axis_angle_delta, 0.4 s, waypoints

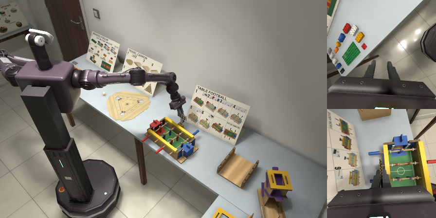R 181 -781 193, -28 -34 -90, -77 64 0, 5. L 466 199 152, 42 -2 -91, -90 -13 -42, 33. Base. Camera -1117 -816 1446, 73 9 -68, 10 -99 -2

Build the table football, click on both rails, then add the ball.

right position: 0.0 0.4 -0.6; gripper: 0.0
left position: 0.0 0.0 0.0
base: 0.0 0.0 0.0
